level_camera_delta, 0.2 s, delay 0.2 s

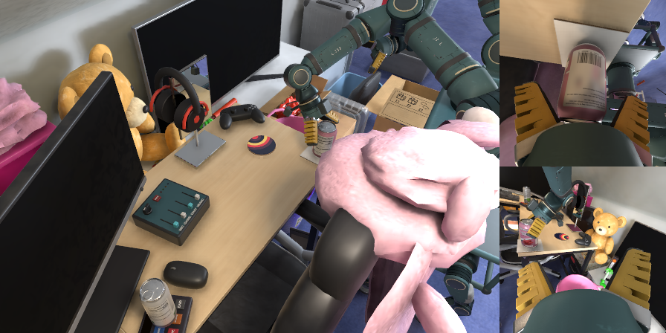R 373 649 1124, -92 9 -38, -38 -42 82, 87. L 226 752 839, 46 80 -37, 62 1 79, 87. Camera 1586, 0 73 68, 100 0 0

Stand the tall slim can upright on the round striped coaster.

R500500500 L488464506504497505501
